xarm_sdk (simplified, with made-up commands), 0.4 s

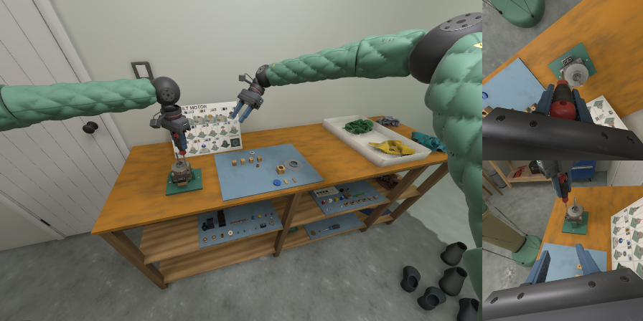R 819 75 1161, -46 55 -70, 77 64 0, 50. L 681 296 1096, 0 0 -100, 47 88 1, 33. Camera 150 10 1460, 78 6 -63, 7 -100 0
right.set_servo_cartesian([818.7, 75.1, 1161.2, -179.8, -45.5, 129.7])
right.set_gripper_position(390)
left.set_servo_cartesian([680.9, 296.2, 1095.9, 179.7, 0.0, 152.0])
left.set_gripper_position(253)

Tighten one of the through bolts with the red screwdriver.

right.set_servo_cartesian([819.2, 75.1, 1161.1, -179.9, -45.5, 129.7])
left.set_servo_cartesian([680.9, 296.4, 1100.8, 179.9, -0.2, 153.0])
left.set_gripper_position(142)
